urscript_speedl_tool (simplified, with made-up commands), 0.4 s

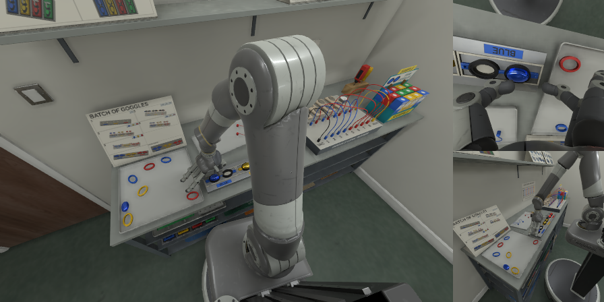R -84 704 408, -5 100 -4, -86 -7 -51, 49, tips 0 -37 159, 30 123 159, 0 35 161, -30 125 157. Base. Camera 1593, 0 78 62, 100 0 0

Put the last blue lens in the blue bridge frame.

speedl(in_tool([-0.045, 0.211, 0.000, 0.02, 0.13, -0.65]), a=5)
rq_move(173)
set_thumb([0.000, 0.000, 0.000])
set_index([0.000, 0.000, 0.000])
set_middle([0.000, 0.000, 0.000])
set_ring([0.000, 0.000, 0.000])
set_base([0.000, 0.000, 0.000])
